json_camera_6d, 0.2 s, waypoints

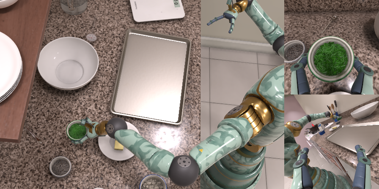R 296 -257 1523, -64 70 -32, -72 -40 57, 83, tips 0 -50 96, 0 49 97. L -217 123 1334, -80 11 58, 22 -86 46, 61, tips 0 36 96, 0 -36 97. Camera 1337, 9 -45 -89
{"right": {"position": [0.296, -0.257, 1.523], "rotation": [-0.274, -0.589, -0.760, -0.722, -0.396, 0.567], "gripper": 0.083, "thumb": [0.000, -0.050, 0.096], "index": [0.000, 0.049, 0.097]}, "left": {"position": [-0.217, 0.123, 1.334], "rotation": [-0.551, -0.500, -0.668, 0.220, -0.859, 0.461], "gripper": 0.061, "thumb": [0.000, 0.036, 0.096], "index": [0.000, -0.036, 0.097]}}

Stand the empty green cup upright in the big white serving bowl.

{"right": {"position": [0.296, -0.257, 1.523], "rotation": [-0.273, -0.589, -0.761, -0.723, -0.397, 0.566], "gripper": 0.083, "thumb": [0.000, -0.049, 0.096], "index": [0.000, 0.049, 0.097]}, "left": {"position": [-0.217, 0.123, 1.334], "rotation": [-0.551, -0.500, -0.668, 0.221, -0.859, 0.461], "gripper": 0.046, "thumb": [0.000, -0.001, 0.087], "index": [0.000, 0.015, 0.073]}}
